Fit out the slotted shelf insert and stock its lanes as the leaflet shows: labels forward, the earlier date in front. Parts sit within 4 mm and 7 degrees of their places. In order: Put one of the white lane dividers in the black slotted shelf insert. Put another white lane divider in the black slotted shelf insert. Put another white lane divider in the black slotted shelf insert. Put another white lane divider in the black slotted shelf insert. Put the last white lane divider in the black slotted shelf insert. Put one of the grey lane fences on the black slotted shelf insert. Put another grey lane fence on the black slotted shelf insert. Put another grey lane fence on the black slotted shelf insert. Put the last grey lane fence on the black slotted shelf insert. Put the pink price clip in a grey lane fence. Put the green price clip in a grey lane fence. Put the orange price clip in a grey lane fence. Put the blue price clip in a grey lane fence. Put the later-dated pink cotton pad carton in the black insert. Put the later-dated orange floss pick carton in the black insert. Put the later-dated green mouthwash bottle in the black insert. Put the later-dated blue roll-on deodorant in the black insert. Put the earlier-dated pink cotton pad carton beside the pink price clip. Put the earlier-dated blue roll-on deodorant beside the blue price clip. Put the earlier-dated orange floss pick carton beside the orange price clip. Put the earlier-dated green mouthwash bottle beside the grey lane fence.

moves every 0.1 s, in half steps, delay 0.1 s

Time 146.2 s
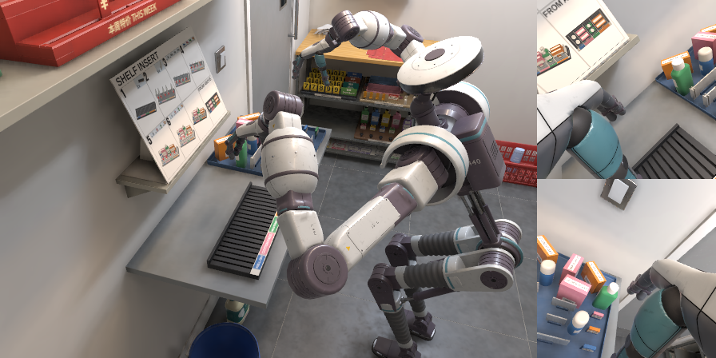C538 R544677642500600500415500553119t521486652i530630654m506630655e651660699 L490690518500600500585500447119t522514652i530370654m506370654e530696408

hold
Rt500503501i500497501m500496500 L502502492
Rt500507501i500493501m500493500 L505508483
Rt500510501i500490501m500490500 L508510473
Rt500506500i500496500m500495500 L509510471
Rt500505500i500497500m500495500 L509508471e583386433
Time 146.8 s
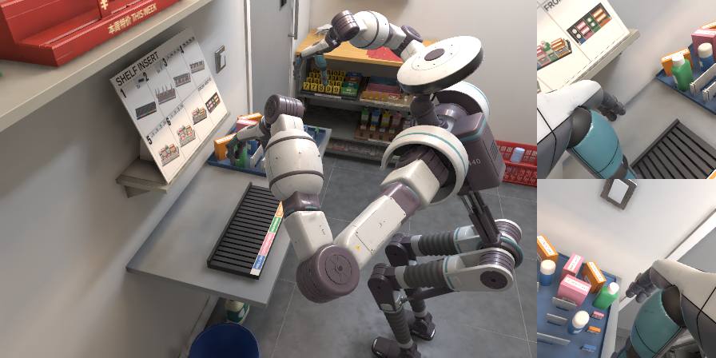C538 R544677642500600500415500552105t522495653i530620655m506622654e651660699 L491692515500600500585500447119t522514652i530370654m506370654e535692402

Ri500499500m500499500 L509510471e602358433
Rt500514502i500491501m500495500 L512514462e614358441
Rt500501500i500499500m500498500 L514516454e611386452
Rt500503500i500499500 L515518450e604416460
Rt500495499i500502499 L514520446
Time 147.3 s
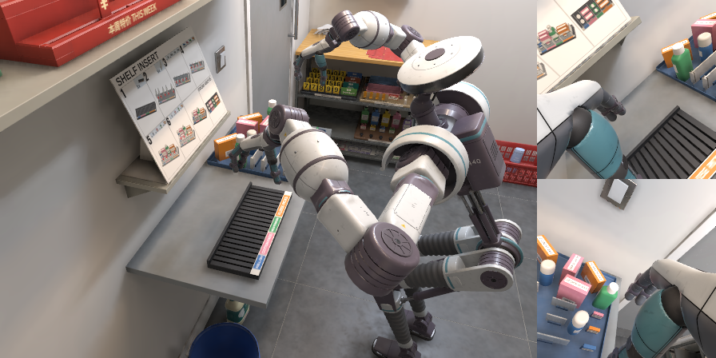C538 R544677642500600500415500553093t521503654i530616655m506617654e651660699 L494696506500600500585500447119t522514652i530370654m506370654e559663388

L520528429
L528536408
L531538397
Rt500499500 L533538399
L525532418
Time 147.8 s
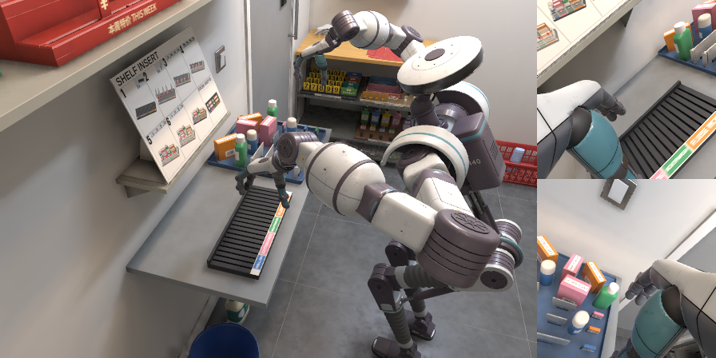C538 R544677642499600500415500552097t521500653i530617655m506617654e651660699 L500704486500600500585501447119t522514652i530370654m506370654e590647381

L515524442
L507514471
hold
L500500500
hold
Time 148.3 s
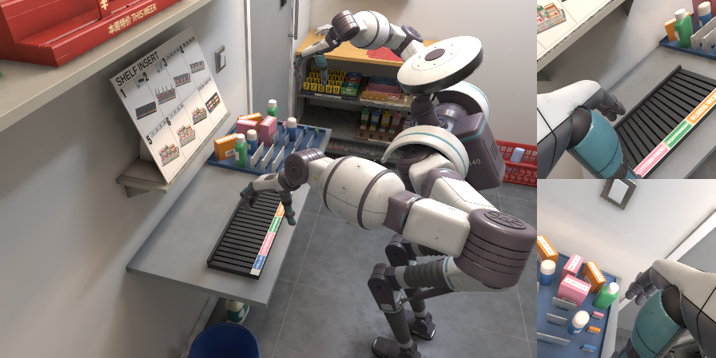C538 R544677642500600500415500553097t521499653i530617655m506617654e651660699 L503708476500600501585500447119t522514652i530370654m506370654e606645380

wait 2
R499502496498500501500
R498504491494500500500
R496508484487502500500e504500501
R494512477482502503500e504500499
R494514471478504504500e508500500
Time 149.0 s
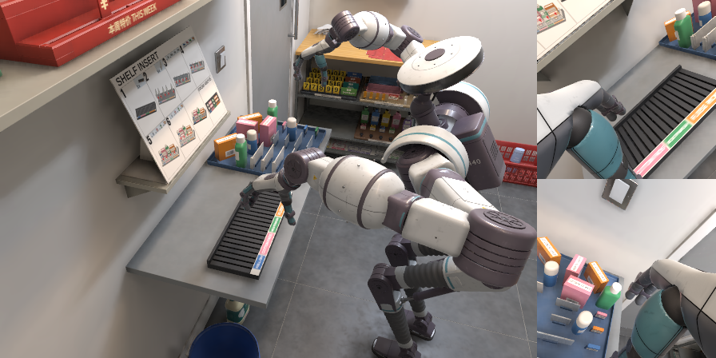C538 R544678640499600496415502553097t521499653i530617655m506617654e651660699 L503708476500600500585500447119t522514652i530370654m506370654e605645380

R495516463472504504500e508508502
R494514457466506502500e510506503 Le499504498
R494516450460508502500e511510503
R494514444454512501500e515508505
R495510440448514501500e518508503
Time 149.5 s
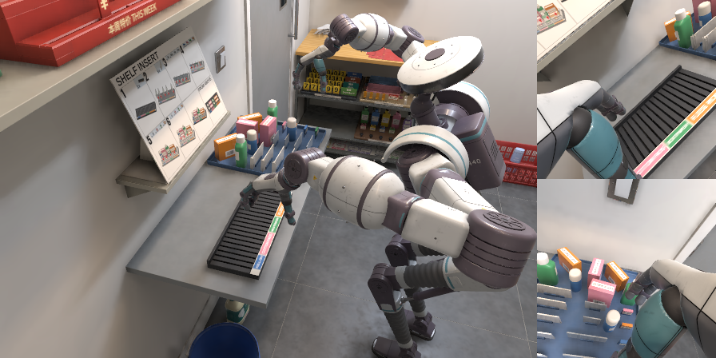C538 R542681629497596471417514555097t521499653i530617655m506617654e653661699 L503708476500600500585500447119t522514652i530370654m506370654e605645379

R494504436442516499500e518508503
R495498434435520495500e516510503
R495488434430524491500e518510503
R494482436424528489500e524516505
R491474441421532486500e525516506
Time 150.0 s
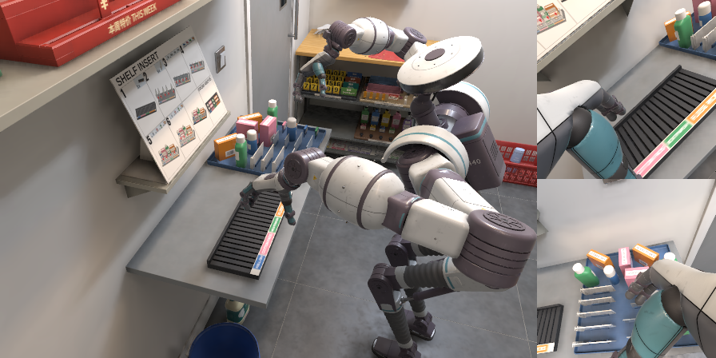C538 R541681611492570429427544552097t521499653i530617655m506617654e656663700 L503708476500600500585500447119t522514652i530370654m506370654e605645379

R488464448416534481500e524516505
R485456460411538475500e524512503
R478448475406540472500m500499500e524516503
R474446490402542466500e526518504
R469444507399542461500e524518503
